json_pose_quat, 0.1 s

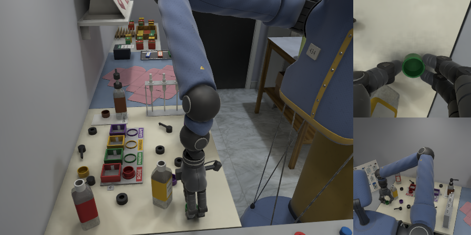R 659 177 31, 0 1 -100, 3 100 1, 30, tips 0 -27 177, 15 26 179, -15 25 179. Base. Camera 848 684 710, -22 -80 -55, -96 26 0
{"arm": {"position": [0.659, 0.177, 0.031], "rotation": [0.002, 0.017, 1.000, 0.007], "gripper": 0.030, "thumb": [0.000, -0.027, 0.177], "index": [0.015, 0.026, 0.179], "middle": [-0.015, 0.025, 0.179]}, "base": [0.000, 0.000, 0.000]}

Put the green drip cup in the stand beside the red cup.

{"arm": {"position": [0.659, 0.177, 0.030], "gripper": 0.015, "thumb": [0.000, -0.021, 0.174], "index": [0.015, 0.022, 0.177], "middle": [-0.015, 0.022, 0.177]}}
